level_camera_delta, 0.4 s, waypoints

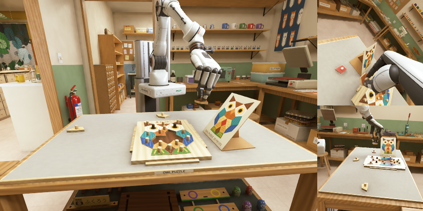R 194 137 633, -15 99 1, 37 7 -93, 1, tips 21 48 177, 23 77 179, 9 63 91, -14 59 81, -31 58 74. Base. Camera 1119, 0 27 96, 100 1 0

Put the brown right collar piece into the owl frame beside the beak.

R436522459503560501499t502509497i501492498m500500500r500501500l501500501 B500500500
